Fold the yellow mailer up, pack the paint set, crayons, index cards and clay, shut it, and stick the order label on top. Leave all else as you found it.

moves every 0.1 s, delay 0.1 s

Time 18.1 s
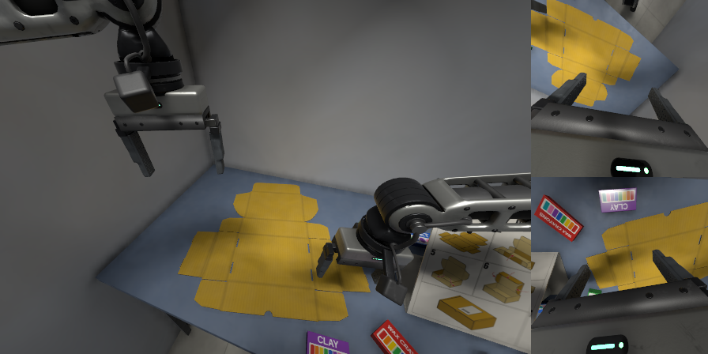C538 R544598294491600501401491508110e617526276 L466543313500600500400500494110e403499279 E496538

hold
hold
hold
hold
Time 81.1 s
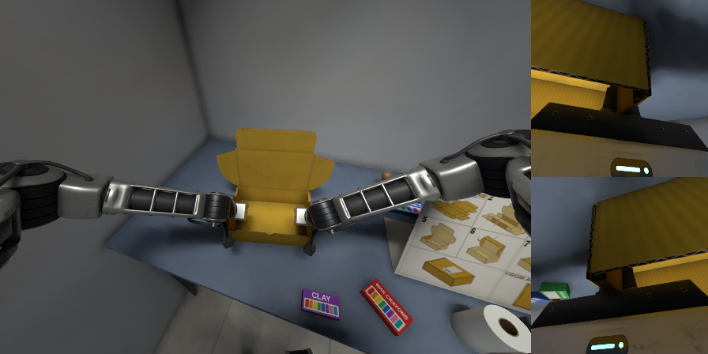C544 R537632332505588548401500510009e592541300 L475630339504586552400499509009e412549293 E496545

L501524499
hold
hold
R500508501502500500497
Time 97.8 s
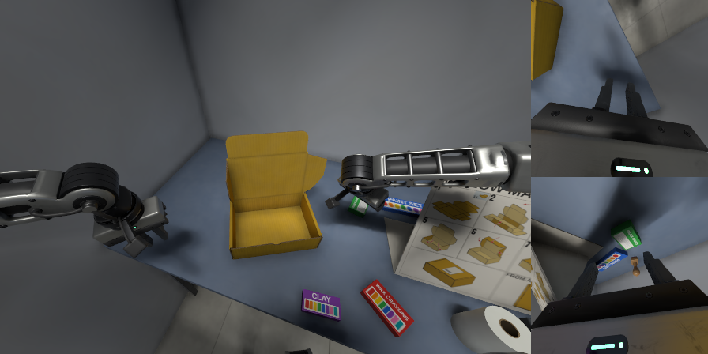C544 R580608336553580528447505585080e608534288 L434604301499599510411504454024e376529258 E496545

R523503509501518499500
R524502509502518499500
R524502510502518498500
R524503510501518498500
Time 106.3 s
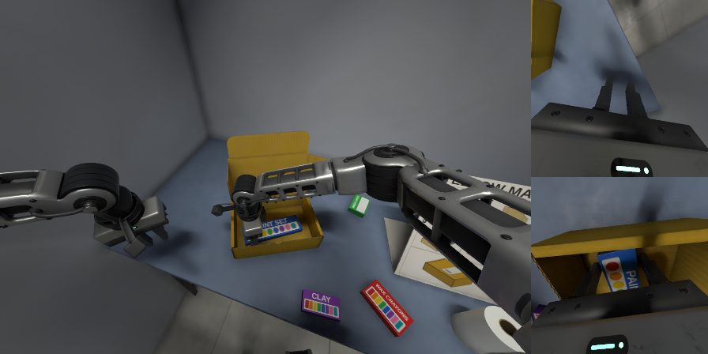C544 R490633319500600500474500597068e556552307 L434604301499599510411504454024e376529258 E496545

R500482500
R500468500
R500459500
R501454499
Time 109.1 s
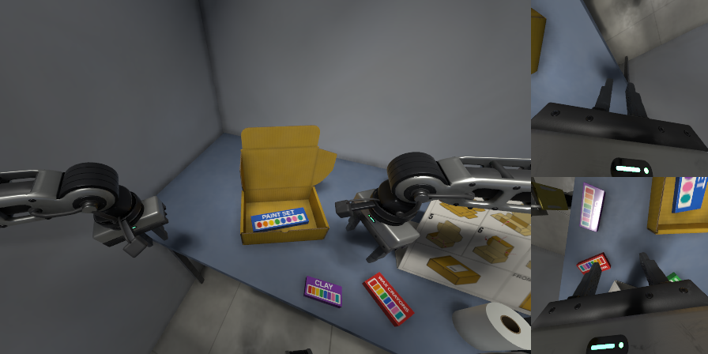C544 R557601297500600500474500597068e623531270 L434604301499599510411504454024e377529262 E496545

hold
R500502502500500500500 L501501504
R500501501
hold
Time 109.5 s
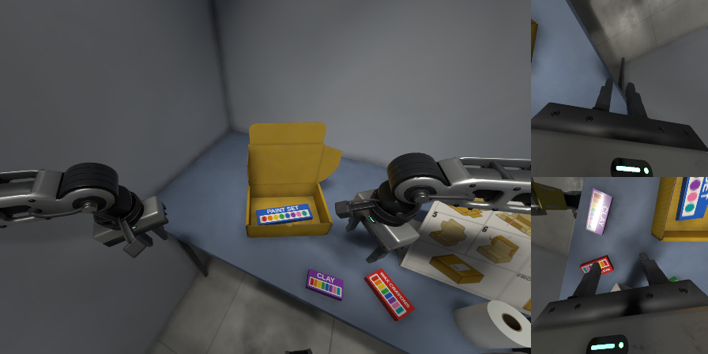C545 R557601296500600500474500597068e622531269 L434604301499599510411504454024e376529257 E496545

hold
L500500500
hold
hold
E498500
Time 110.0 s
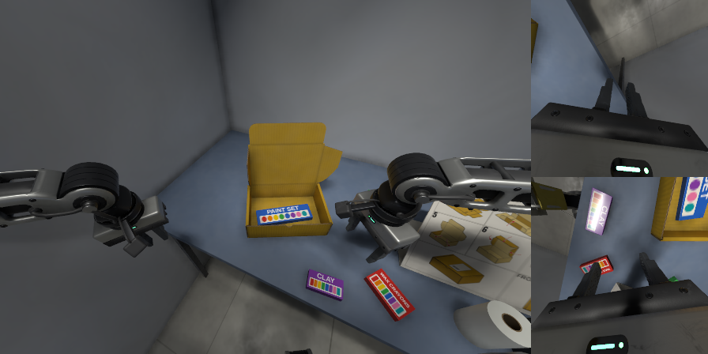C544 R557601297500600500474500597068e622531270 L434604301499599510411504454024e376529258 E496545

E482500
E452500
E417500
E390500
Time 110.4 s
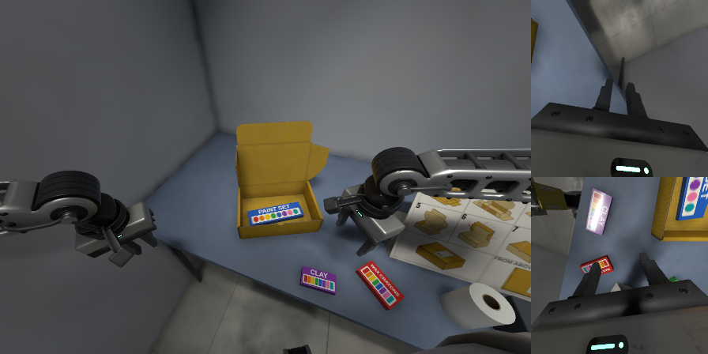C544 R549601302500600500464500593068e617531283 L426604293498599510417504445024e374529244 E490545

E377500
E383500
E406500
E442500
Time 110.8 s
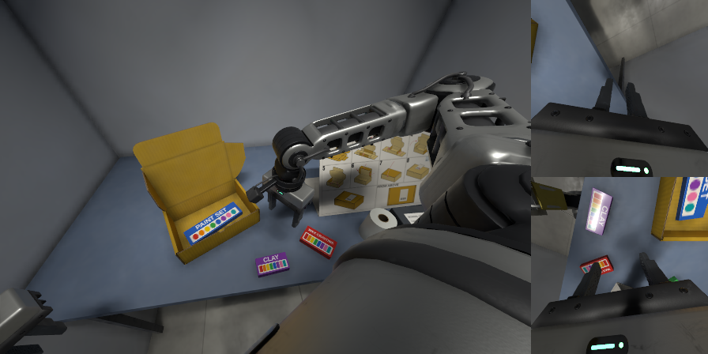C544 R508601317500600500424500564068e577531332 L405604250493599508454504411024e382529181 E461545

hold
hold
hold
hold
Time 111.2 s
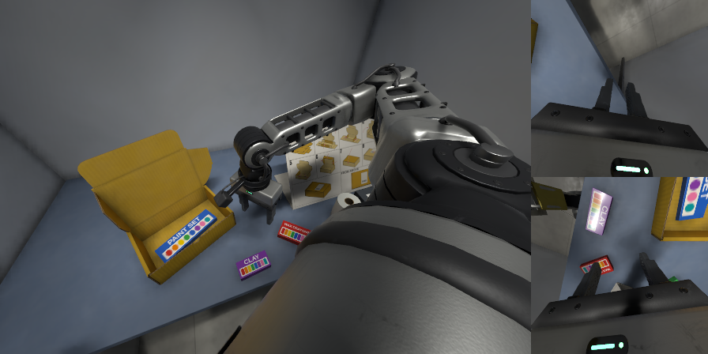C544 R495601317500600500415500553068e561531342 L403604236492599507467504406024e391529165 E453545

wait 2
E502500
E514500
E530500
E539500
E531500
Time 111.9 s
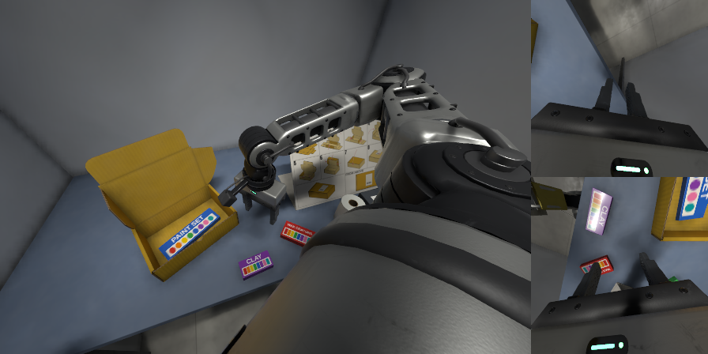C544 R499601317500600500418500557068e567531339 L403604241493599507462504407024e388529170 E455545

hold
hold
hold
hold
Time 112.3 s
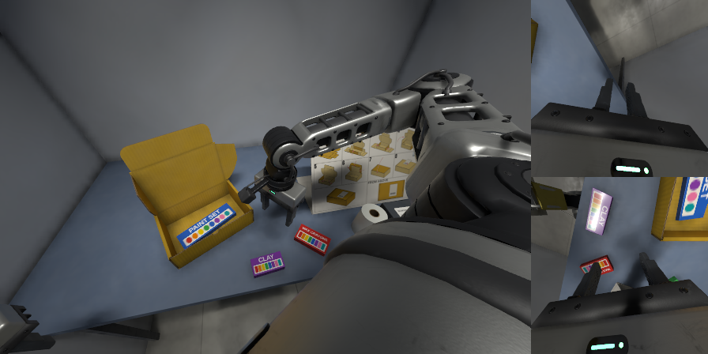C544 R509601317500600500424500565068e578531331 L405604251493599508453504412024e382529182 E461545

hold
hold
R505501500500507498510
R510502499500515497500
R513502499501518497500
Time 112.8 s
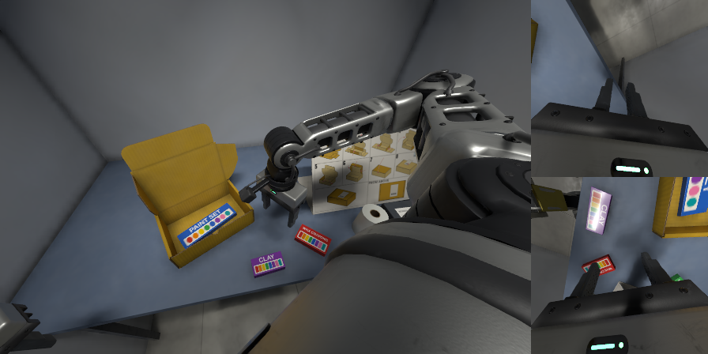C544 R510601317502600500429501570078e578531331 L405604251494599508453504412024e382529183 E461545

R513502499501518496500
R513502499501517496500
R512503500500517496500
R512503500500518496500
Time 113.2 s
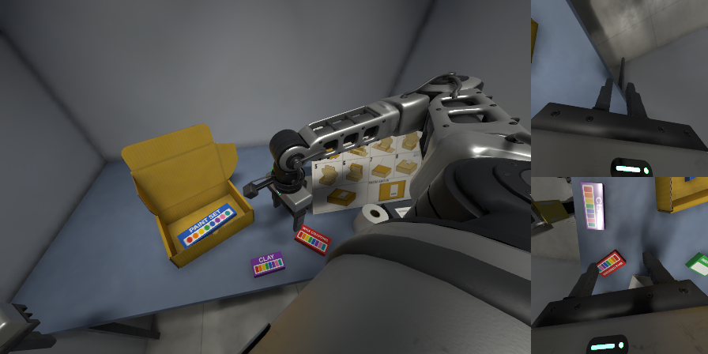C544 R515602316506600500447503585078e581532330 L405604251494599508453504412024e382529183 E461545

R512502499501518496500
R513502499501517496500
R513502499501517497500
R512502499500518497500
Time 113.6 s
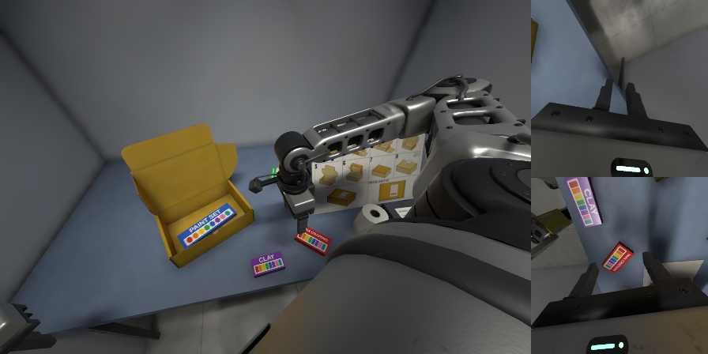C544 R521603316513599498475505597078e583532328 L405604251494599508453504412024e382529183 E461545

R512502499500518496500
R513503499500517496500
R513503499501517496500
R512502499501518496500
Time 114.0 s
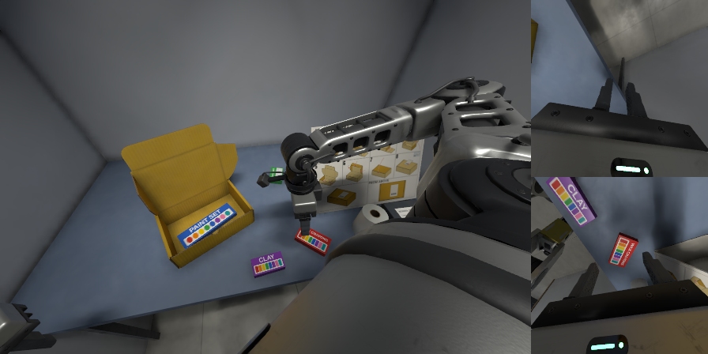C544 R527604315517598495502505600078e587533326 L405604251494599508453504412024e382529183 E461545

R512502500501518496500
R512502500500517496500
R512503499500517496500
R511504499501517497500
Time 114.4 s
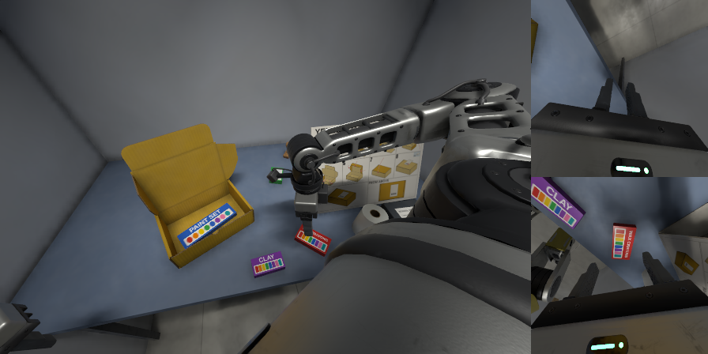C544 R532605315521597490528503596078e590533323 L405604251493599508453504412024e382529183 E461545

R510505499501517497500
R510508499500516496500
R509514499500514497500
R507528500500509498500
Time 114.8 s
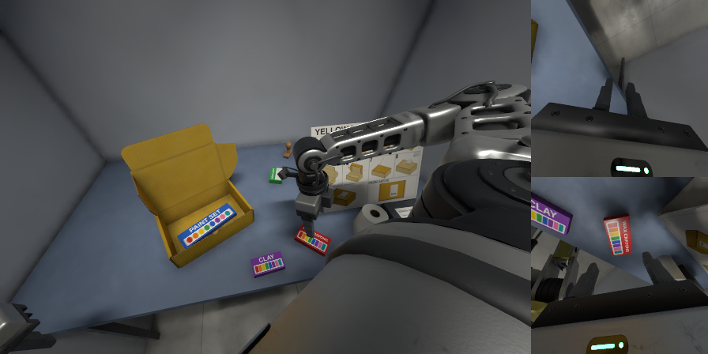C544 R536608315523596486551501586078e592533321 L405604251493599508453504412024e382529183 E461545

R505539500
R502529500
hold
hold
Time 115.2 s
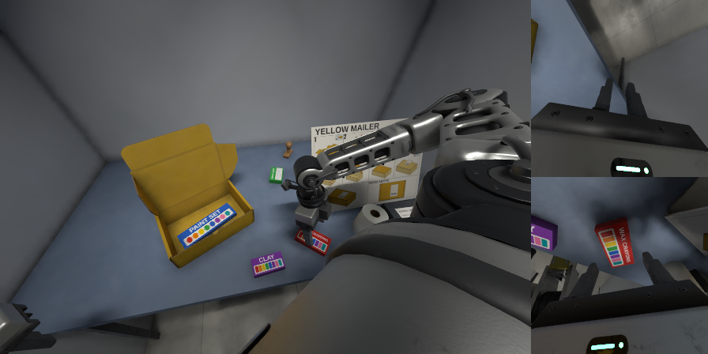C545 R538621314523596484556500583078e590536323 L405604251493599508453504412024e382529182 E461545

R500499500
Re500497501
hold
R500507500
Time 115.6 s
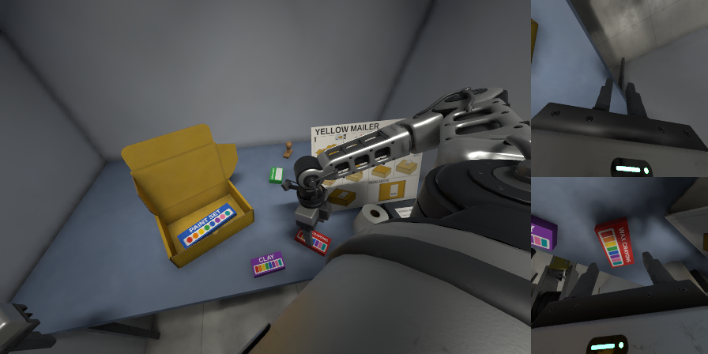C544 R538620315523596485555500583078e590535323 L405604251493599508453504412024e382529182 E461545

R501520499500499500500
R501529499
R500530499
R500522500
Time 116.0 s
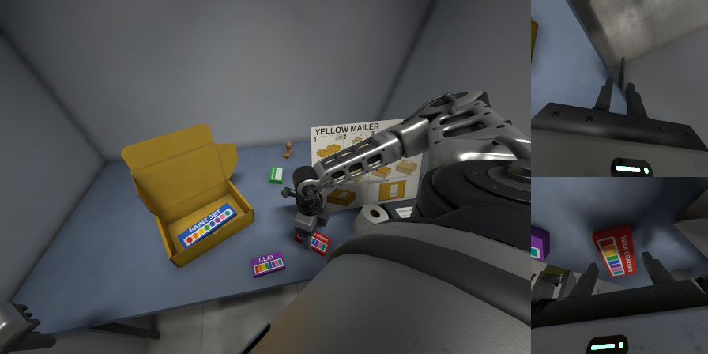C544 R538629314523596485555500584078e587537325 L405604251493599508453504412024e382529182 E461545

hold
hold
R500500500
R500500500500500500460
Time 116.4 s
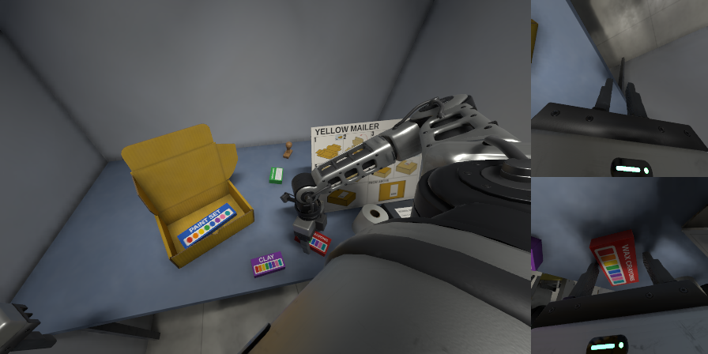C544 R538633314523596485555500584078e585540326 L405604251493599508453504412024e382529183 E461545

R500500500500500500460
R500500500500500500460
R500500500500500500490
R500493500500500500490
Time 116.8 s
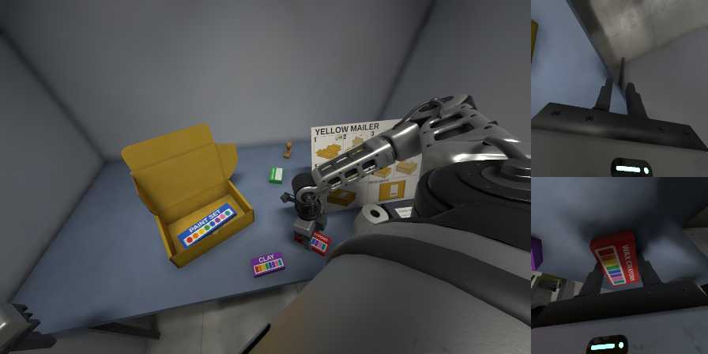C544 R538633314523596485555500584055e585540326 L405604251493599508453504412024e382529183 E461545

R500482500500500500490
R499468500
R500456500
R500462500500500500500
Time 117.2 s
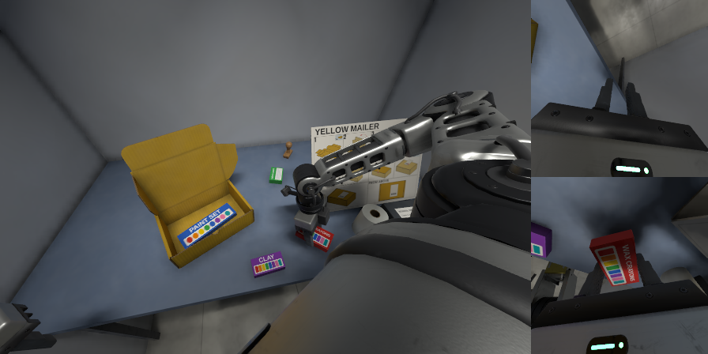C544 R538623314523596485555500584055e588537324 L405604251493599508453504412024e382529183 E461545

R501481500
hold
R500500500
hold
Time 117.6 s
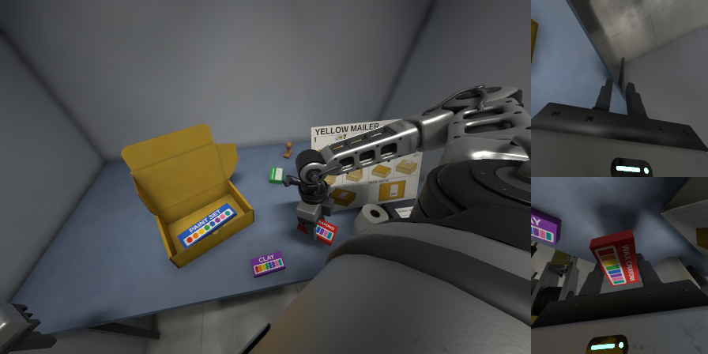C545 R538616314523596485555500584055e592534321 L405604251493599508453504412024e382529182 E461545

R498490500
R494472502500498500500
R486467504500494500500
R476480507500487500500e476497519
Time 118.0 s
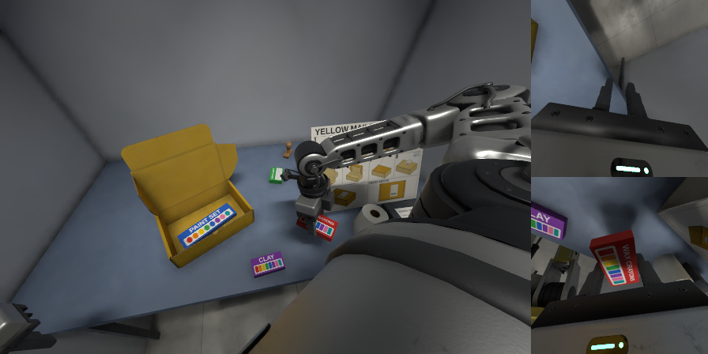C544 R536608315523596486553500585055e592533321 L405604251493599508453504412024e382529183 E461545

R468494509500482500500
R465499511500481500500
R464499511500482500500
R464499511500482500500
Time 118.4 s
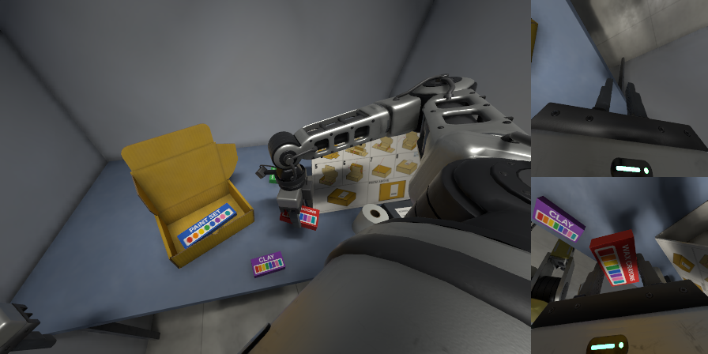C545 R523605319526596492530500595055e580533330 L405604251493599508453504412024e382529183 E461545

R464500511500482500500
R463500511500481501500
R464499511500481501500
R464499511500482500500
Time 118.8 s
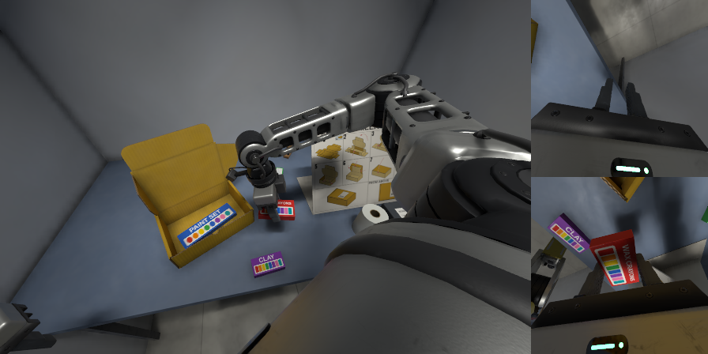C544 R507605324528596499502500600055e562534337 L405604251493599508453504412024e382529183 E461545

R464499511501482500500
R464500510501481501500e464497503
R464500510500481501500
R464500511500482500500
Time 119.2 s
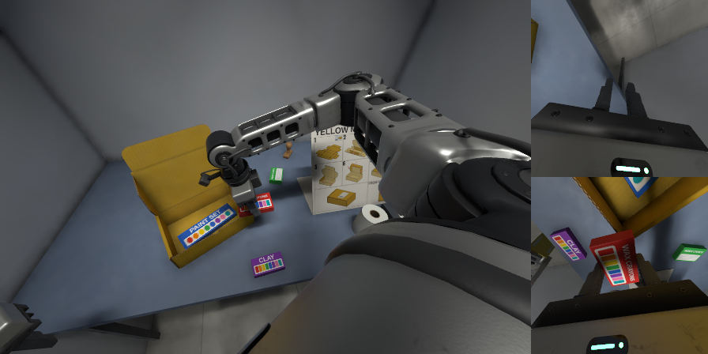C544 R492606328527596507474500597055e547535340 L405605251493599508453504412024e382530183 E461545

R464500511500482500500
R464499511500481501500
R465499511500481501500
R466500510500482500500
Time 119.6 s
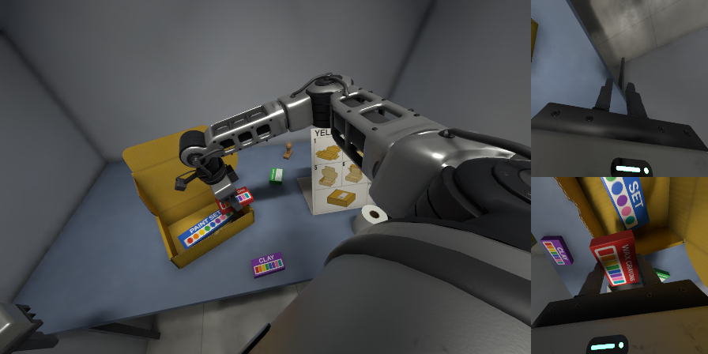C544 R476606333524596514449500586055e533534340 L405605251493599508453504412024e382530183 E461545

R469509509501484500500
R476522507501488501500
R486536505500493501500
R494546502500497500500
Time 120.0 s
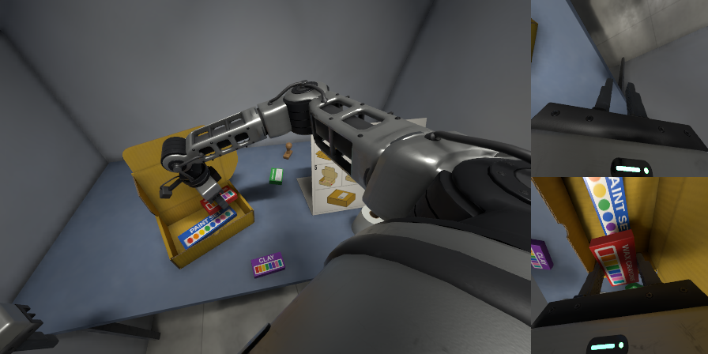C544 R464612337520596519432500573055e522537337 L405605251493599508453504412024e382530183 E461545

R499544500
R501531499
R501517500500500501511
R500507500
